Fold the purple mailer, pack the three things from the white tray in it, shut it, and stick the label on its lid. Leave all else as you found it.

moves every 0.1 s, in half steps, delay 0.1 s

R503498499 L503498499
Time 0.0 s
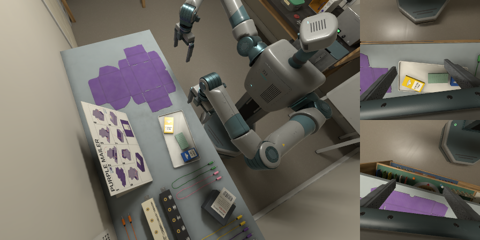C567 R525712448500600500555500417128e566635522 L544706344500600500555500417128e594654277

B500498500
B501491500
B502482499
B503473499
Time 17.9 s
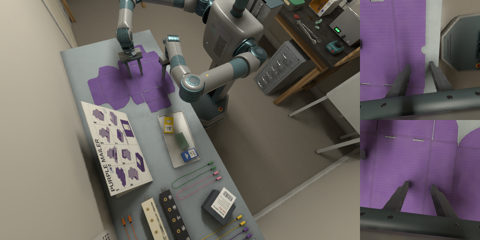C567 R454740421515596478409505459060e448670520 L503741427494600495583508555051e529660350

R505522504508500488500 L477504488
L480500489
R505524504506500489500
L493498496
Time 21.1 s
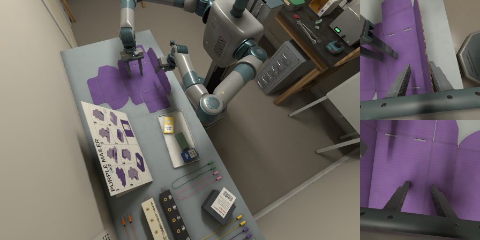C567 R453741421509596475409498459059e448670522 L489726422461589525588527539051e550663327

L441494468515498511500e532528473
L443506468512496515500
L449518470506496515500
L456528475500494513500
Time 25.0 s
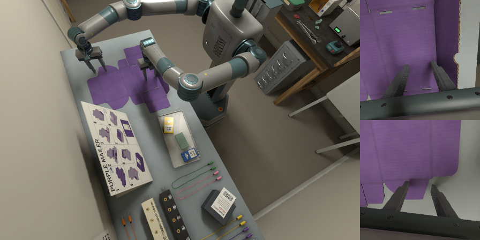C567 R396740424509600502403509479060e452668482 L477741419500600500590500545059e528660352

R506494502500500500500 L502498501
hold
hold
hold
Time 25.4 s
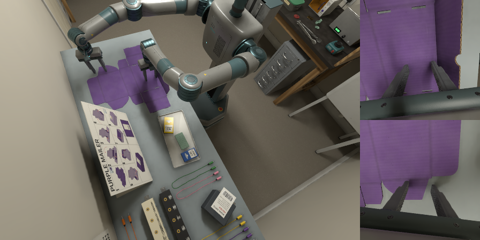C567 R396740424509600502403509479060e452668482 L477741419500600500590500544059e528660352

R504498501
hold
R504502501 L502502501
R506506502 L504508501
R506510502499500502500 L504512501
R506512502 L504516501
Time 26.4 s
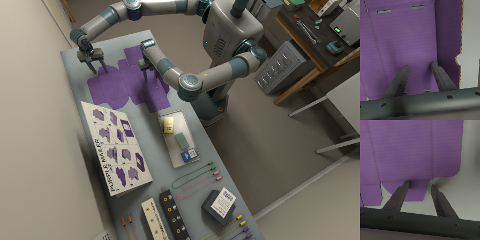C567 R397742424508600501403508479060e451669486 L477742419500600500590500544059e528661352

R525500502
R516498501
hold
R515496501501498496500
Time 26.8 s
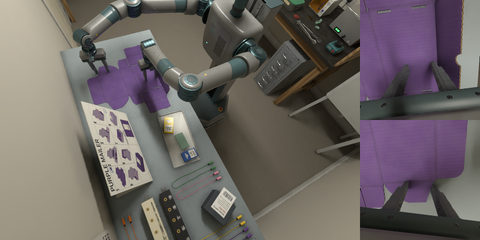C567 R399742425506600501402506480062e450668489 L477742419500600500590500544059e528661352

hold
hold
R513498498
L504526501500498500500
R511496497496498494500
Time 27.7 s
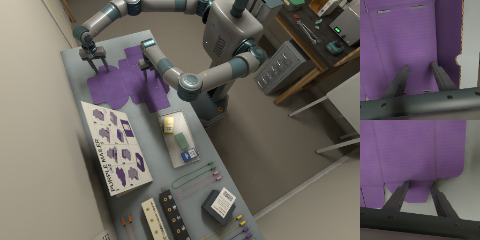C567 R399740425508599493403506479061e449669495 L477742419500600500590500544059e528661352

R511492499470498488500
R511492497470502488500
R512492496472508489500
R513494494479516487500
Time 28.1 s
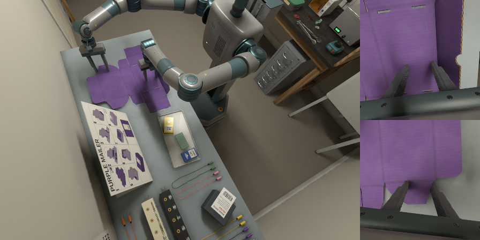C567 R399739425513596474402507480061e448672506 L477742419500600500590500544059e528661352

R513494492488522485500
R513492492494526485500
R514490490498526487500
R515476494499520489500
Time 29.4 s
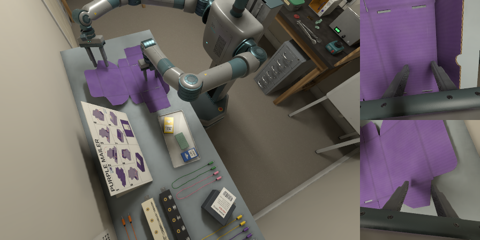C567 R402727424514593465401515501061e448668513 L477742419500600500590500544059e528661352

R540436511501500496500
R557410519500500494500
R564408523499498489500
R571410528499496485500e506458534
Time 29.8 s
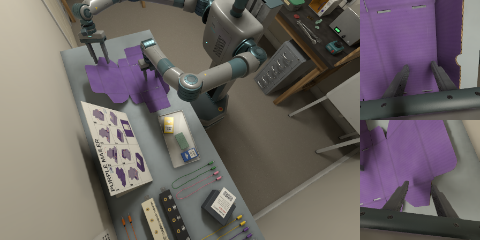C567 R407716427514593465401516501061e448662520 L477742419500600500590500544059e528661352

R576416530499494485500e506466538
R585426535e508470551
R593440537499498496500
R598462541500502506500
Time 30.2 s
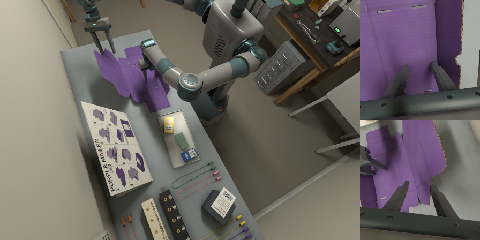C567 R421702433521591465402522499060e450656530 L477742419500600500590500544059e528661352

R596482541501504515500
R581506535495498521500
R563522527489488521500
R539528517484476518500
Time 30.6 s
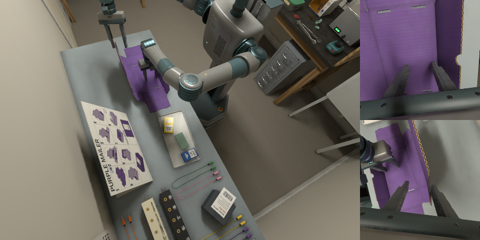C567 R437699439510593463401510499060e454655545 L477742419500600500590500544059e528661352

R521530511481468513500
R511528506478464508500
R504526506478462508500
R503524505478462508500
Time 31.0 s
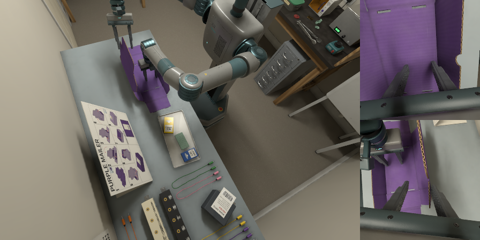C567 R440704441510588454402500479060e456662553 L477742419500600500590500544059e528661352

R503524503478462508500e509532528
R503526503477462507500e508532522
R503528503477462507500e509534524
R501530503477464507500
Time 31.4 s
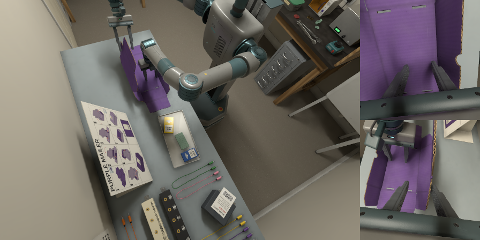C567 R441708442517582445410490458060e458668559 L477742419500600500590500544059e528661352

R504534501475466506495
R504548499472470503500
R506560496469476498500
R509578492469486492500
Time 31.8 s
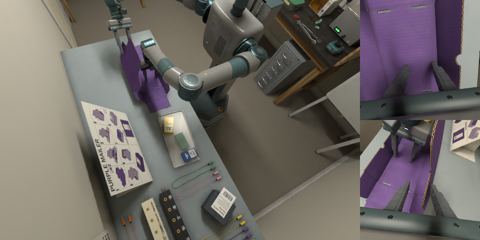C567 R441715443526572436421478443056e460676563 L477742419500600500590500544059e528661352

R512588489472496484490
R517596487485506476500
R526598485499512470475
R528582484511516466500
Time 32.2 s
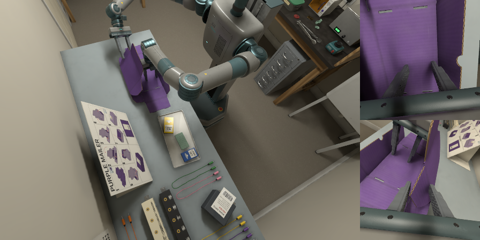C567 R439728441529558424418474449039e463686565 L477741419500600500590500543060e528660352

R527568484518518464489
R522570484523514463500e486512472
R525574489525508464490
R520574490526500467490 L499526497
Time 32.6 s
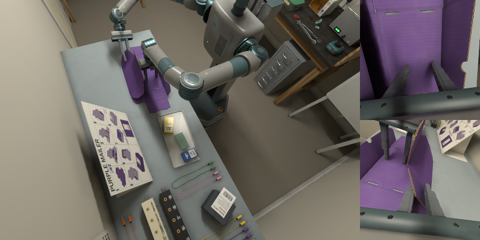C567 R440729440527553419409486461023e464686566 L477742419499600500590501544058e528661353

R515574488528496465490
R515574486529494470500
R495506496500500500500 L495504496501500498500
hold
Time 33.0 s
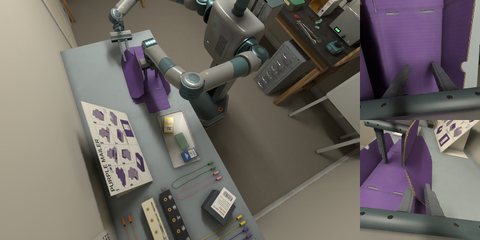C567 R439728439529552420408493462024e463687566 L477741419498600500590502544058e528661353

R501508498502500501490
R511512499511498493491
R513514498511498493491
R515516499511498493492
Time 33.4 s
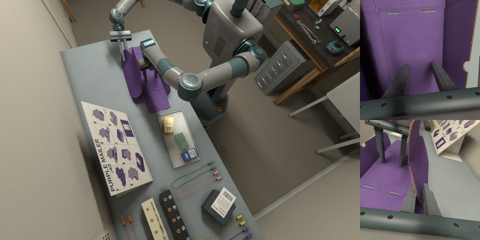C567 R437727439525549417408486464015e464687567 L477741419500600500590500544059e528661352

R515518501511498493493
R513518500509496492493
R513518500509496492520 L502508501
L502514501
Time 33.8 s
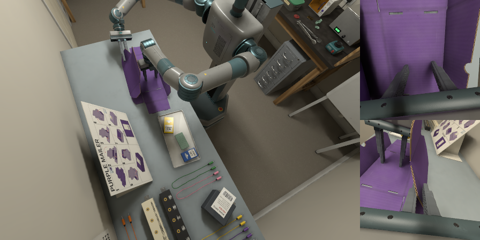C567 R437727439525550417408485464014e464687568 L477741419500600500590500543059e528661352

R501516496513500500500 L502520501
R473494485513508517500 L502528501
R466490482514510522477 L502530501
R475492485 L502532501
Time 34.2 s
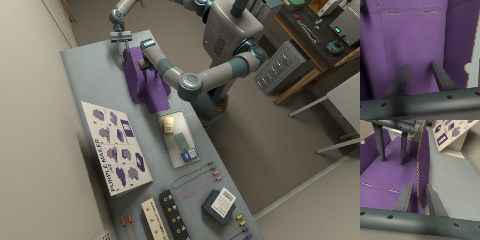C567 R436728438521556420408484465034e463684565 L477742419500600500590500543059e528661352

R489498494506502502500
hold
hold
hold
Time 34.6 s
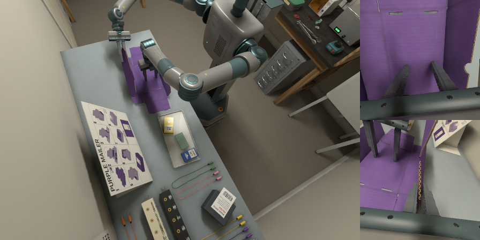C567 R434728436518559421408482466012e462684564 L477742419500600500590500543059e528661352

R501500498500500500488
hold
hold
hold
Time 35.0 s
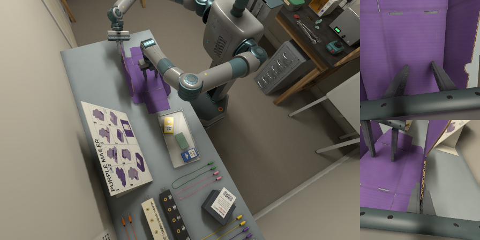C567 R432727436516558420408480467003e462684565 L477742419500600500590500543059e528661352

hold
hold
R511494499
R513484500
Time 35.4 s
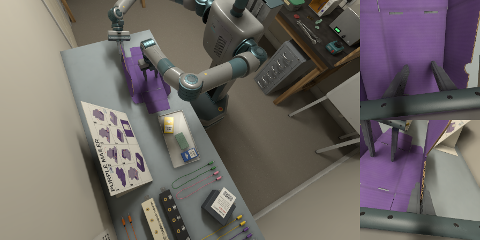C567 R432727436516558420408479467003e462684565 L477742419500600500590500543059e528661352

R513472500504498493500
R513468500505498491500
R515464499506498487500
R515460499508498484500e490474486
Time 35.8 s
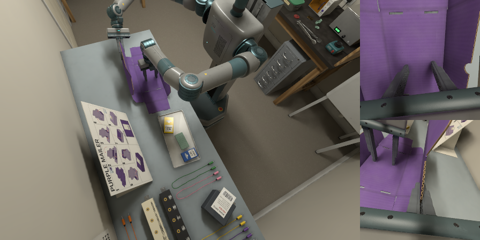C567 R433721437518559421407484466002e462682564 L477742419500600500590500543059e528661352

R519454500511500479500e487470481
R521452501513500473500
R523454501515502469500
R523460501515502467500
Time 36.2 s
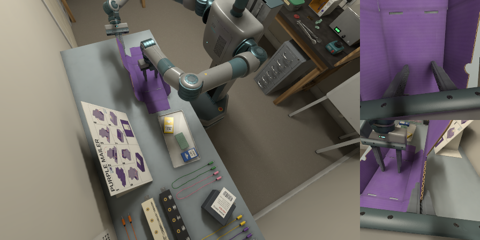C567 R437714438528559424406501466002e460678562 L477742419500600500590500544059e528661352

R524466504516502463500
R523472506517500461500
R523474508518500460500
R521480507518500458500
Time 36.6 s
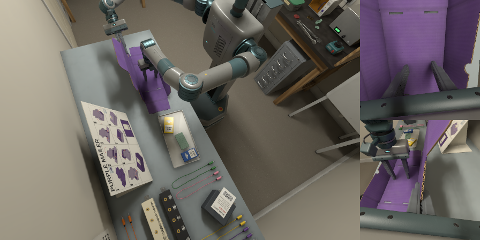C567 R441711438541558429409525468002e458677558 L477741419500600500590500544059e528661352

R519488506518500458500
R513496504517500455500
R508502503518500453500
R503504499517500455500
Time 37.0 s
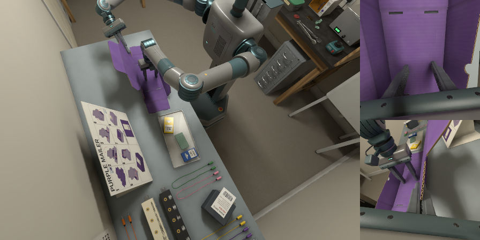C567 R442712439554552434418550473003e456678553 L477741419500600500590500543059e528661352

R501502498513498466500 L500534500
R501496496510498478500
R490490492505496491500
R477486488503496499500
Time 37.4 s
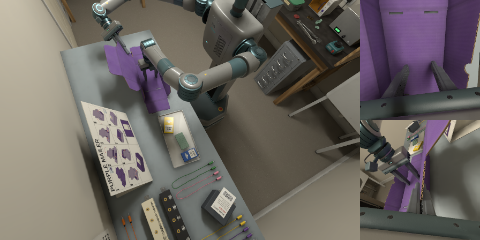C567 R441713439559548435425561476003e454680549 L477741419500600500590500543059e528661352

R463486484498496506500e487490458
R456490481497496509500e487490456
R454498480497498509500e486494453
R455504483497498508500e488500454
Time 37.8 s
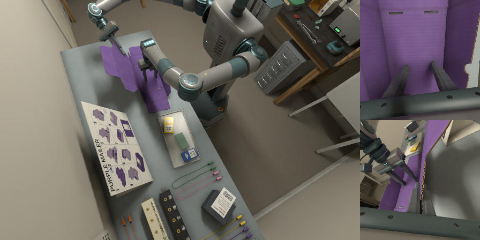C567 R434713436558550436422556473003e452679542 L476741419499600500589501545059e528660352

R468504489498500506500
hold
hold
hold
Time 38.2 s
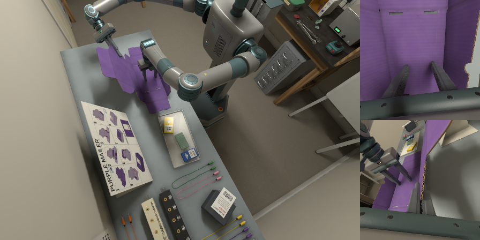C567 R430715434557551435420554473002e452680539 L476741418499600499589501546059e528660352

R500494500500500500500
hold
hold
hold
hold
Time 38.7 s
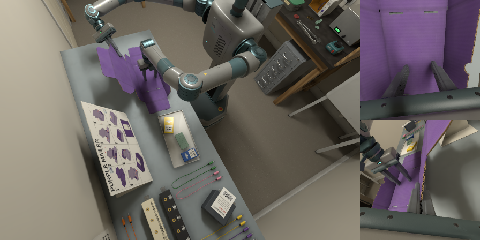C567 R430715434557551435420554472002e452680540 L476742418500600500589501546059e528661353

R500494500
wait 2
R500492500
R501498498500500500540
R501498498500500500540
R502504501502500501533
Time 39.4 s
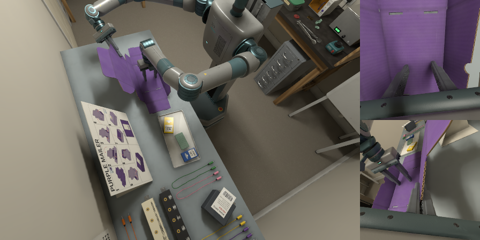C567 R430714434556551435420553472032e452679539 L476742418500600500589500545059e528661353

hold
hold
hold
hold
hold
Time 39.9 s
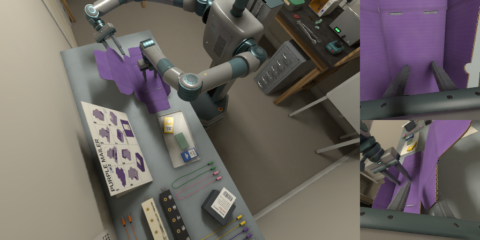C567 R430715434556551435420553473050e452680540 L476742418500600500589500545059e528661353

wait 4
R500500500
hold
hold
hold
R511532499501500492497
R523566501499500485500
R540588505499500485493
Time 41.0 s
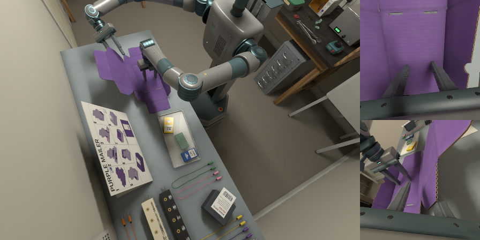C567 R431718435558550435421556473047e452683539 L476742419500600500589500545059e528661353

R550584508498500493483
R544556508496500507500
R530528506494500517500
R520510504492500523500
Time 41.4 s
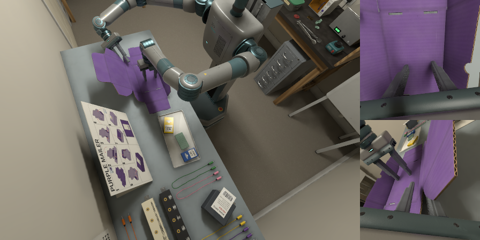C567 R439732436559547434423557471030e454689545 L476742419500600500589500545059e528661353

R516504503492500523492
R513504504490500524500
R513504504489500526500
R513504504489498528500e513492536
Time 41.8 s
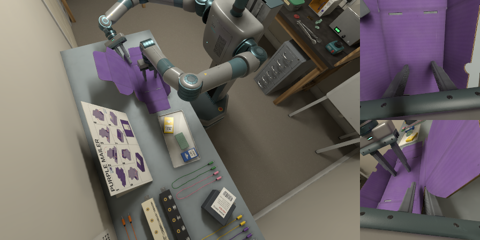C567 R441733436551552432415543469022e457688552 L476742419500600500589500545059e528661353

R513504504490498528496
R511504504490500528500
R511506504489500528500
R509506503489500528500
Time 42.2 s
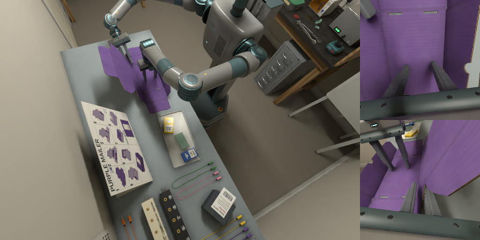C567 R443734437542556428409525467019e459687559 L476742419500600500589500545059e528661353

R509508503489500528493
R509512505491500520500
R507518504496500513488
R505518504
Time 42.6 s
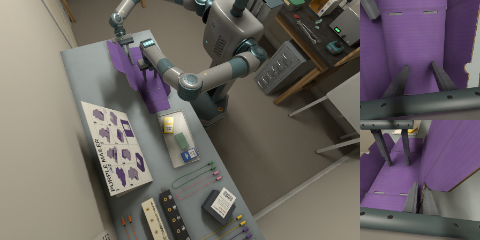C567 R445735438533557425407509465004e462687564 L476742419500600500589500545059e528661353

R497520501
R497522501
R497526501
hold
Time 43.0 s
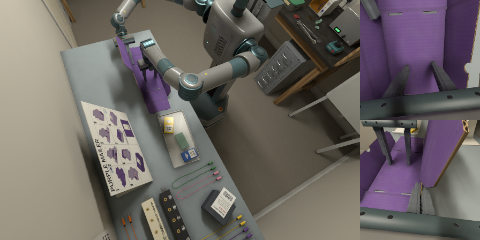C567 R445735438533557425407508465002e462687564 L476742419499600500589500545059e528661353

hold
L508506503
R496524501502500501500 L509486503500502500460
R491518503502496501500 L511478506500502500460
R485510508501492503500 L508474507499500502460
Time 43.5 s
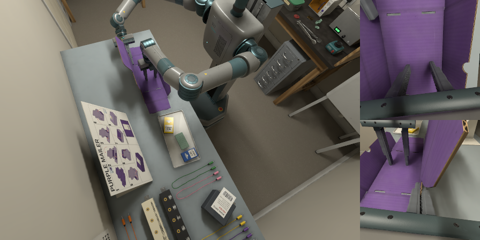C567 R445735438535556425407509464002e462688563 L477740419500600500590500544020e528660353

R480508510503488505500 L509480511499498502479
R480506510503488505500 L510484514
R487510506 L510486514500496500500
R494516504501496503500 L511488510
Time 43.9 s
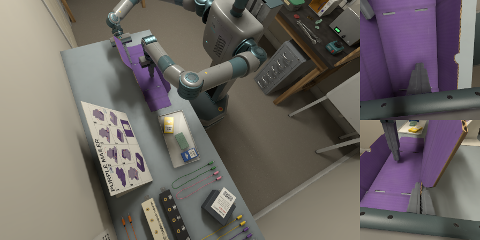C567 R442735440539557427410508458002e461688561 L478737421499600500589501545000e528658353

R497518503 L508492507
hold
hold
hold
hold
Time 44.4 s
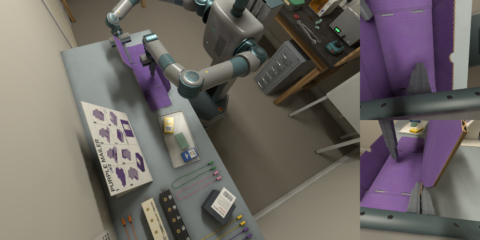C567 R442735440540556427410508457002e461688560 L479736422499600500589501546000e528657354

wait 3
L471498473500502500500
L441496449500504500500
L422496430501506498500
L429492430502508501500
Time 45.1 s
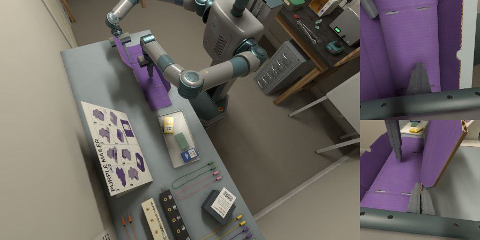C567 R442735440540556427410508457002e461688560 L473735417500600500589500545000e528658353

L479474444501506515500
L533452458502504530500
R499518502 L560440453501504540500
L556442432502504545500
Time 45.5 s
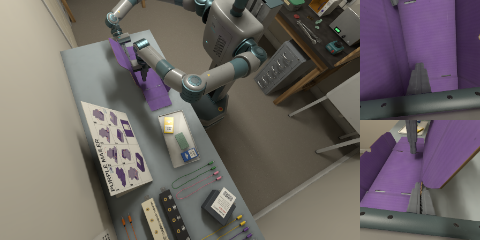C567 R442735440540556427410509457002e460688560 L470730407489599501590510541000e537654341

L539448414500504544500
L529452402500504544500
L512462401498506544500e620508412
L496474404496506545500e608518429
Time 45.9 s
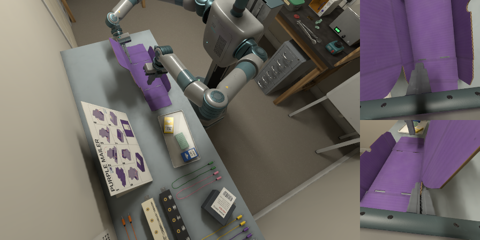C567 R442735440540556427410508457002e461688560 L477721392461592502585535539000e559653322

L471502416493506540500
L452530429494504532500
L436564445496502520500
L437584462497500509500
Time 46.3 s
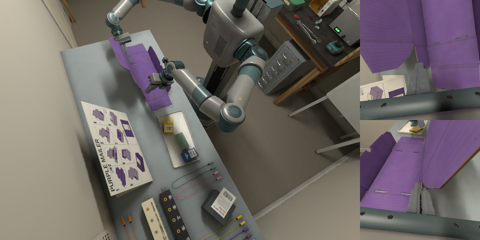C567 R442735440540556427410508457002e461688560 L471722377441581501576555535000e569661315

L473570510
L518538559501500498500e467522516
L549512588503500491500e467498516
L555506588507500485500e463488523
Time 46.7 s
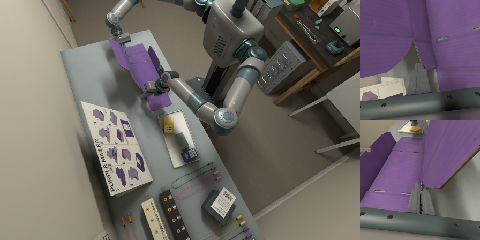C567 R442735440540557428410508457002e460688560 L468732380440580501575556535000e564667317

L540508583509500480500
L522506579509500480500
L496506575510500478500
L475506570510500478500
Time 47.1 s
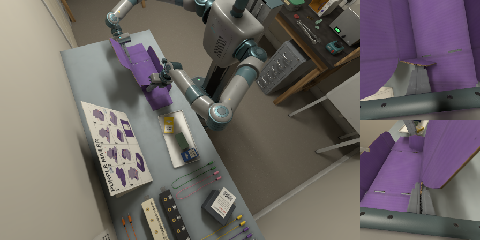C567 R442735440540556428410508456002e460689560 L474733394449586505581546537000e555665323

L453504554510500482500
L442502540508500488500
L455500521504500493500
hold
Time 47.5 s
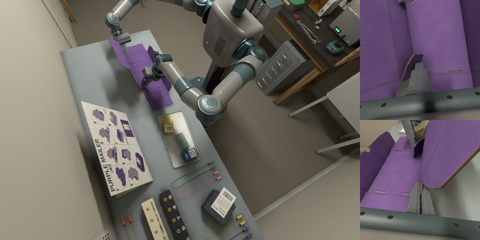C567 R442735440540556427410508457002e461689560 L466734403459591509585535540000e545665331

L511494506504502495500
L539484509506500487500
L548464508510500484500
L546446503510500484500e519464487
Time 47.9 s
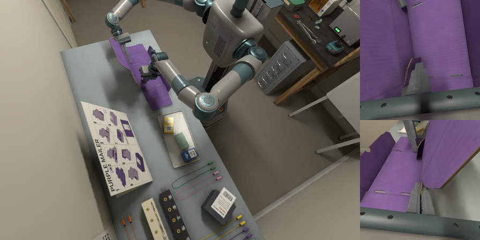C567 R442735440540556427410508457002e461689560 L469733405464592512587529540000e546663331

L539432498511502487500
L535430497509502486500
L526450498508500490500
hold
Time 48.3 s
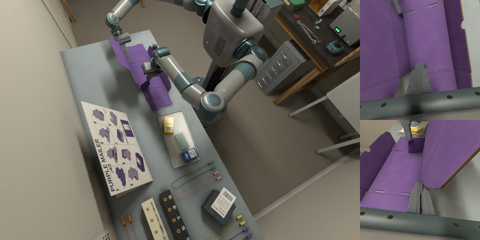C567 R442735440540556427410508457002e461688560 L476721405472594517589519541000e550656329

hold
hold
hold
hold
